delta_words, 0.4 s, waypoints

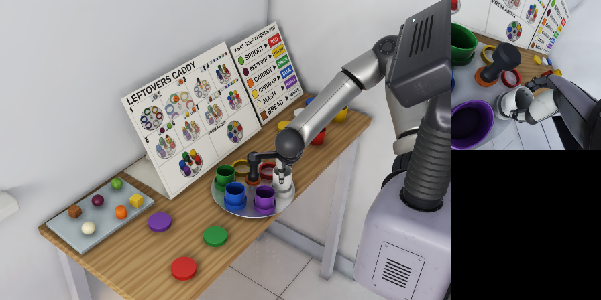R 147 880 1034, 0 100 0, 14 0 99, 43, tips 13 12 105, 20 67 105, 5 68 105, -8 36 47. Base. Camera 950, 0 61 79, 100 0 0

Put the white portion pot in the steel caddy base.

R right 1 down 18 close 15t503534490i498482497m500482495r500500500 B500500500
